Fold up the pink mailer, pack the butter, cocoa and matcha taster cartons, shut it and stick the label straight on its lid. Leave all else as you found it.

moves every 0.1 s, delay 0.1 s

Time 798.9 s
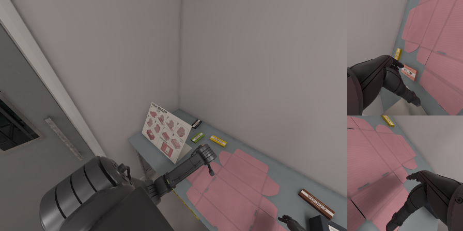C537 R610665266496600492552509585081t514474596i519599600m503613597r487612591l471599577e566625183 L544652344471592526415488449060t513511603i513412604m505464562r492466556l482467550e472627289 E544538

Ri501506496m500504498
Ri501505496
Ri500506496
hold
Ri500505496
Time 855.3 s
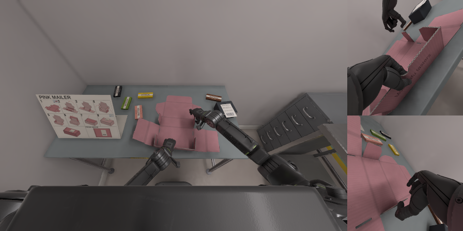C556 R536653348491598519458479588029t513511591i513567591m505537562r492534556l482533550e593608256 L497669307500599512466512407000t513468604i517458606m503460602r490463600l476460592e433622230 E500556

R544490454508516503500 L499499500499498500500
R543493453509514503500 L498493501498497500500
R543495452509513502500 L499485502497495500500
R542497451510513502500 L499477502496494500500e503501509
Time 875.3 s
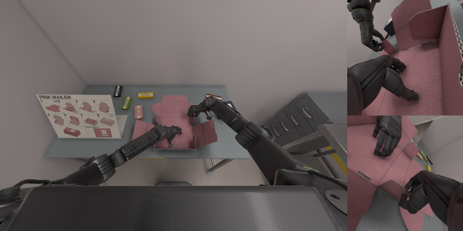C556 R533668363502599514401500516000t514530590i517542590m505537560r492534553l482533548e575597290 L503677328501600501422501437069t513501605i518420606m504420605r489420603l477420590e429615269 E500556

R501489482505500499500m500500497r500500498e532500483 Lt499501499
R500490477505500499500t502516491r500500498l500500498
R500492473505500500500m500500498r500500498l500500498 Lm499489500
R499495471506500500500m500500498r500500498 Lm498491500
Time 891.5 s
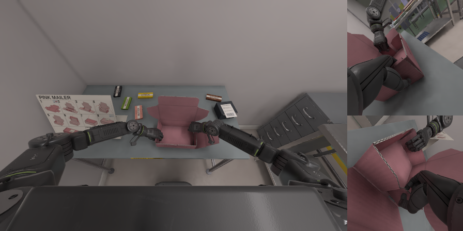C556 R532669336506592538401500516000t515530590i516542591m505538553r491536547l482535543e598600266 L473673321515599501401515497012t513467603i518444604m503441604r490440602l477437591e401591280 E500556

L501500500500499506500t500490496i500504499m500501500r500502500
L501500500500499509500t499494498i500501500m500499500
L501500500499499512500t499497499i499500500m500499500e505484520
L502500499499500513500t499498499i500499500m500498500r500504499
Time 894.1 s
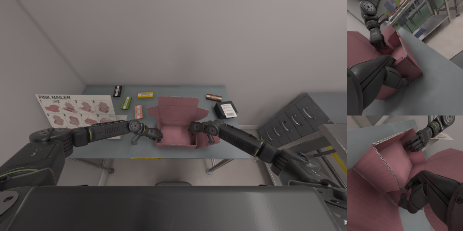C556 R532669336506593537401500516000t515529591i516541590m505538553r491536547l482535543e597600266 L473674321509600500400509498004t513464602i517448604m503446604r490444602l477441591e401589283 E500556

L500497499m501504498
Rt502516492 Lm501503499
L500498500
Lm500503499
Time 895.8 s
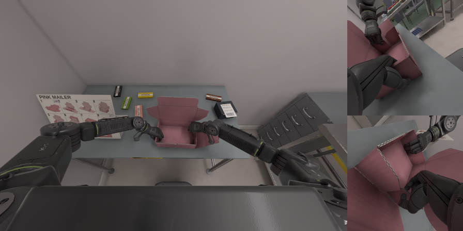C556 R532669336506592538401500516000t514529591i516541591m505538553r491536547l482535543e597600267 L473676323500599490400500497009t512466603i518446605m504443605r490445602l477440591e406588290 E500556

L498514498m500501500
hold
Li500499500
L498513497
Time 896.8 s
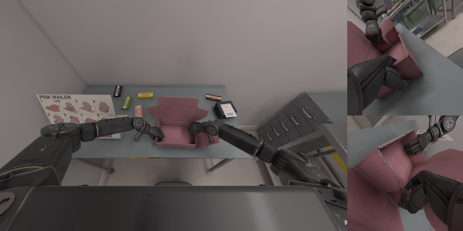C556 R532669336506592538401500516000t514529591i516542591m505538553r491536547l482535543e597600267 L473676324501600492400501496023t513475604i518440605m504439605r489442602l476438591e406588290 E500556

Rt500497500i500502500 L497506497l501494500
Rt500493501i499509501m500500502r500500501l500500501 L498502497495500502500
Rt499490500i498515500m500499506r500499504l501497503 L499493497499500502500
Rt499491500i498515500m500498506r500499503l500499503 L501482497503500501500l501499500
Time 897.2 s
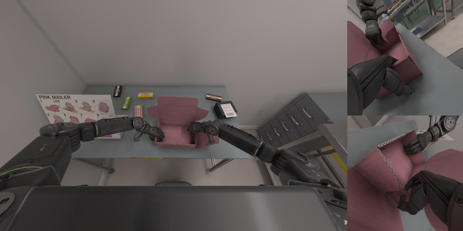C556 R532669336506593537401500516007t514523592i516548591m505538554r491536548l482535543e597600266 L473675323500600490400500496039t513487604i518435605m504435605r489434602l476431592e406588289 E500556

Rm500499506r500499505l500499505 L503467497507500500500l501500500
R500497498t500500499m500500504r500500503 L504455498509500500500l500502500e481468505
R500493497l501499503 L504449501
R500487498m500500502r500500502l501499502 L508452506503498500500
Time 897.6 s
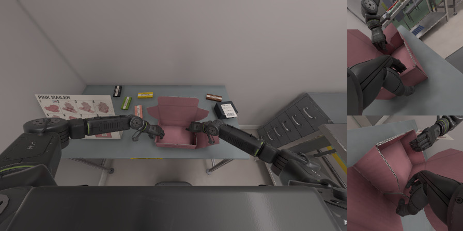C556 R532668336506593537401500516019t513517591i514560591m505536561r491535553l482533549e598600265 L474662322500600500400500496040t513487604i518435605m504435605r489434602l477432592e399578289 E500556

R500481499m500500501 L518467511501489500500
R501476499499501500500l500500501 L529482514500480499500
R501474496497504501500r500499501 L536494514500473498500
R502473492494508503500 L538501513500471498500
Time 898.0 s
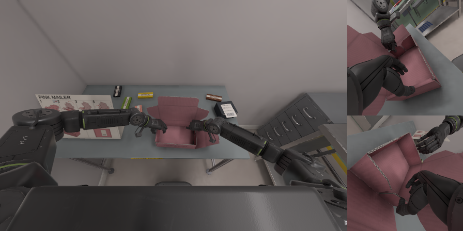C556 R532662335506593537401500516018t514518590i514561591m505536562r491535555l482532550e599599265 L480654326500600500402500482040t513487604i518435605m504435605r489434602l477432592e400574292 E500556

R503475487491513505500 L535513509501471499500
R504478484489516506500 L529525506501473500500
R504481484489517506500 L520537503500477501500
R504485485489516506500 L512544500500483501500
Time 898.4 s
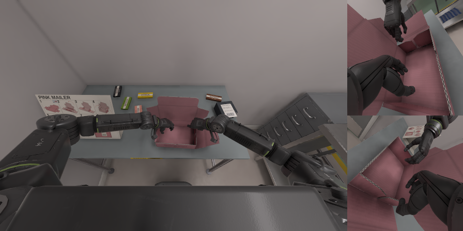C556 R533654330506597525406497533018t514518590i514561591m505536562r492534555l482533550e603597262 L492661330500600499414500450040t513487604i518435605m504435605r489434602l477432592e409586292 E500556

R504488488491514506500 L505544498500489501500
R503492490492511505500 L502540498
R501494493 L500533498
R500497496498503502500 L500526498
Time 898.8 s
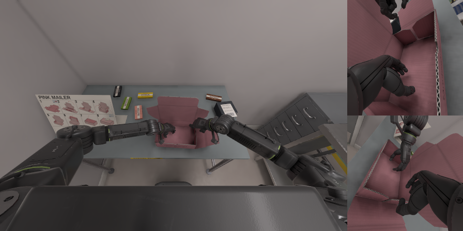C556 R534651327502599515411495546018t514518590i514561591m505536562r492534555l482533550e605596259 L493674330499600499419499442040t513487604i518435605m504435605r489434602l477432592e415595288 E500556

L499516498
hold
hold
L499505499500500501500i500498501m500499501
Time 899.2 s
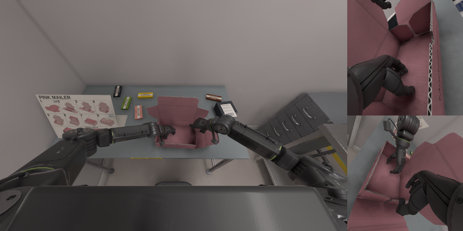C556 R534650327502599515412495547018t514518590i514561591m505536562r492534555l482533550e605596259 L493677330500600499419499442039t513487604i518436605m504435605r489434602l477432592e416596288 E500556

Lm499498501
hold
L498505498i500497501
Rt500499502i500502503m500500502 Lm500497501
Rt501494508i500509510m499501513r500499505l500500501 Li500496501
Rt501483513i501519513m498516532r499504527l502497513
Rt500476511i502521510m498542539r498529545l499512535 Li500496501m500497501
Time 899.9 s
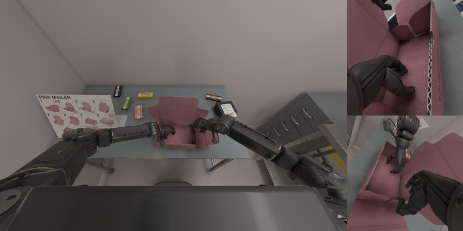C556 R534650327502599515412495547021t514516593i514564596m505536566r492533557l482533551e605596259 L493677330500600500419500442039t513487604i518436605m503435605r489434602l477432592e416597288 E500556

Rt500478504i504516503m499549527r498549539l494541538 Li500495501
Rt498488500m500532510r499548519l493553521 Lt500499501
Rt499495499i502504499m500517500r500526503l494540502 Lt500499500m500497501
Rm500508500r500513498l500518495 L499505499t499500500
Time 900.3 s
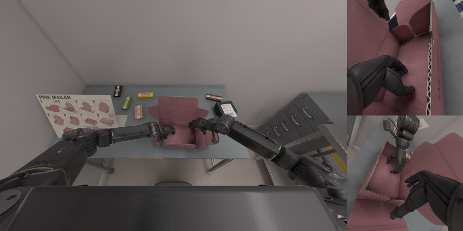C556 R534650327502599515412495547080t514491604i517586605m503582606r489576604l477567592e605596259 L493677330500600500419500442039t513487605i518436605m503435605r489434602l477432592e416597288 E500556

Rt500501500i500501500m500499500r500504498l501503499 Lt500500499
R504501497498504501500t500507501i500493501m500494500r500496499l501497501 Li500495500
R509502493495509503500t500509501i500489501m500490500r500496500 Li500494500
R518500488494517504500t500508501i500495500m500496500r500495500
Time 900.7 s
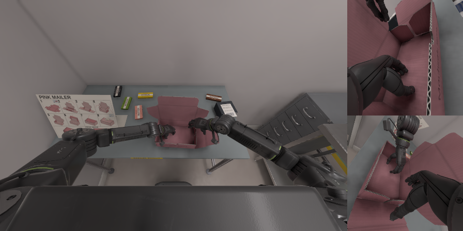C556 R534650327502599515412495548081t513492604i518586605m503585605r490585602l477582589e606596259 L493677330500600500419500442039t513487604i518436605m503435605r489434602l477432592e416597288 E500556

R526497484494525504500t499505500i500497500m500496500r500495500l500499501 Lt500500501m500497501
R532492483496530503500t500506501i500498500m500499500l500499501 Li500493501
R535489482497533502500t499500500i500500499r500499500 Lm500496501
R536488482498534502500t500504500i500499500m500499500r500499500
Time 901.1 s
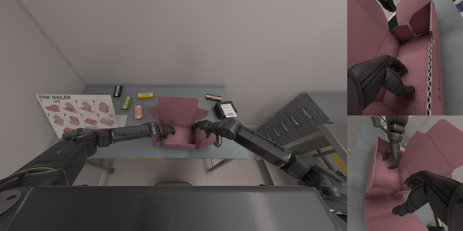C556 R542650322500600508427494568065t513501605i518578606m503579605r490579602l477580590e610594251 L493677330500600500419500442039t513487604i518435605m503435605r489434602l477432592e416597288 E500556

R536488483498535502500t500512500i500495501m500497500 Lt500501500i500493500
R538489483499535502500t500499500i500500501m500499500
R540491484499534502500i500501500
R545499485500533501500
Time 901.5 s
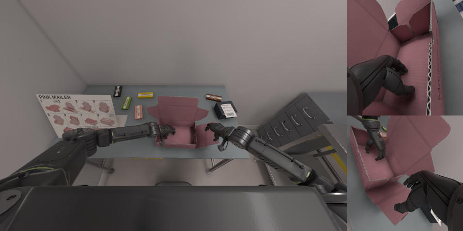C556 R554646316499600505459495591056t513508605i518576606m503577605r490578602l477579590e614591238 L493677330500600500419500442040t513486605i518434605m503434605r489434602l477432592e416596288 E500556

R550510487500532501500 Lm500497501
R542527491500526500500 Lt500502500
R528544494500518500500
R509543498500506499500
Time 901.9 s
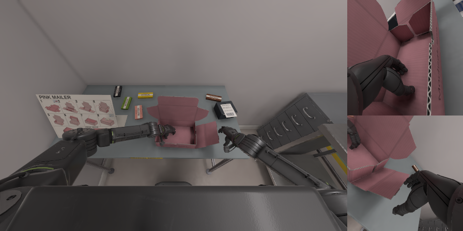C556 R570650312499600506497494600064t512501605i518578606m503577605r490578602l477579590e613591226 L493677331500600500419500442040t512487605i518434605m503434605r489434602l477432592e416596289 E500556

R493529499499496499500
R484506502500486499500
R480488504500478499500
R479478505500473500500
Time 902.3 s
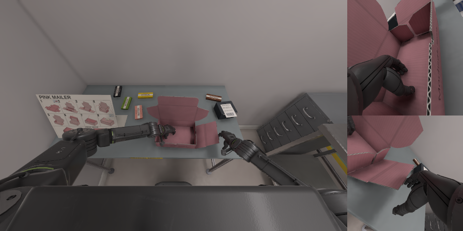C556 R568658312500600505491495599064t512501605i517578606m503577605r490578602l477579590e612593228 L493677330500600500419500442040t513487605i518434605m503434605r489434602l477432592e416597288 E500556

R477476506500471500500
R475477506500470500500
R473479507499470500500
R471482508499469501500 Li500495501
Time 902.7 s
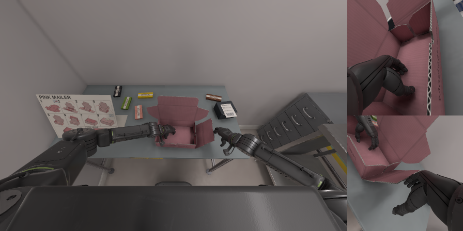C556 R560650314499600505460495591064t512501605i517578606m503577605r490578602l477579590e618585238 L493677330500600500419500442040t512487604i518434605m503434605r489434602l477432592e416597288 E500556

R469485509500469501500
R468489509500471501500 Lm500498502
R467491510500473501500
R467494509500475501500 Lt500499500m500498501
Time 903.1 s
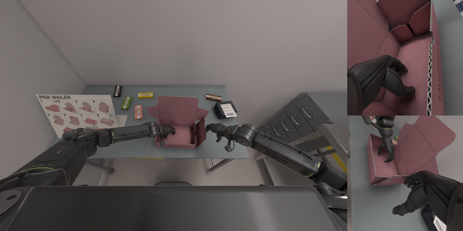C556 R552646316497600504434495575064t512501605i517578606m503577605r490578602l477579590e618584246 L493677330500600500419500442041t512488605i518434605m503434605r489434602l477432592e416597288 E500556

R467496509500478501500
R468501508500479500500
R469506508500480500500
R471512508500480500500i501501499
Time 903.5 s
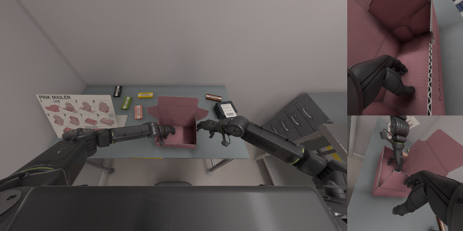C556 R540645320496600503415495552064t512501605i517577606m503577605r490578602l477579590e612589257 L493677330500600500419500442040t512487605i518434606m504434605r489434602l477432592e416597288 E500556

R474517508500481500500
R477522507500481500500
R481525507500481500500i501505500
R487521505500485500500i501506500
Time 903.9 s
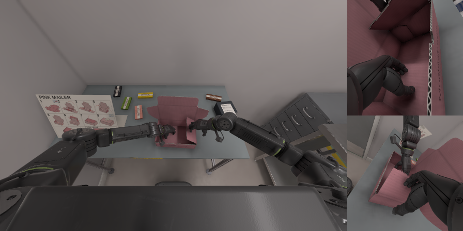C556 R532651323495600502405495532062t512501605i517574605m503577605r490578602l477579590e604594264 L493677330500600500419500442040t512487605i518434606m504434605r489434602l477432592e416597288 E500556

R492513503500491500500
hold
hold
Ri499499500m500502500 Li501494500
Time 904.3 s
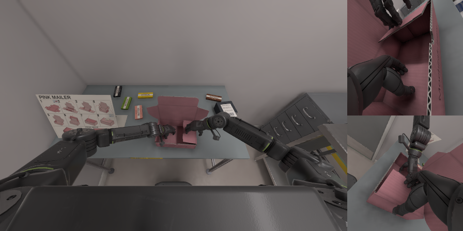C556 R529655324495600501402495522064t512501605i518580605m503576605r490578602l477579590e602596267 L493677330500600500419500442040t513487605i518434606m504434605r489434602l477432592e416597288 E500556

R500500500i499498500m500503500
R500503500500499501500t500502499i500495500m500496500r500496500l500497501
R500511500500498502500t500503499i500494500m500495500r500495500l500496502 Li500495500
R500519500501497503500t500504500i500494500r500495500
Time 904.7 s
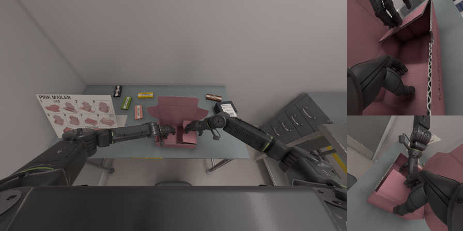C556 R529656324494600501402494521059t512503604i518575605m503574605r490575602l477577591e601596267 L493677330500600500419500442041t513487605i518433605m504434605r489434602l477432592e416597288 E500556

R499521500501497503500t500506500i500494500m500495500r500495500l500493501 Lm499498501
R498519500t500506500i500494500m500495500r500495500l500495500 Li500497500
R497515500i500494500m500495500r500495500l500498499
R496512499t500505500i500495500m500495500r500495500l500502498
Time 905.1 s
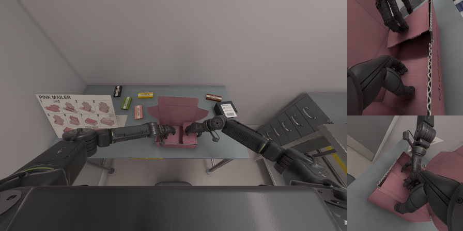C556 R529662324491600502402491518049t512508604i518569605m503570605r490569602l477568593e599598266 L493677330500600500419500442041t512487605i518433605m503434605r489434602l477432592e416597288 E500556

R497509499t500499500i500495500m500495500r500495500l499503498 Lm499498501
R499509499i500495500m500495500r500495500l499503498 Li500498500
R500513499t501500500i500496500m501501500r500495500l499503498
R502516499499500499500t501510500m501499500r500497500l499498498
